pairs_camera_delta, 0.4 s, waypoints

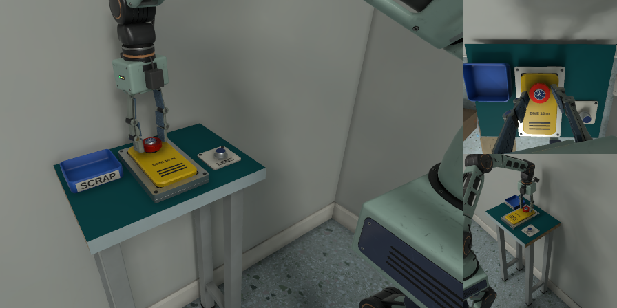R -187 -38 742, -1 87 50, 63 -39 68, 57. Camera 406, 0 -86 -51

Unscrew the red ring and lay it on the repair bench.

position x=+0 y=+0 z=+0 rotation rx=+0.0 ry=-0.2 rz=-0.1 grip=-15
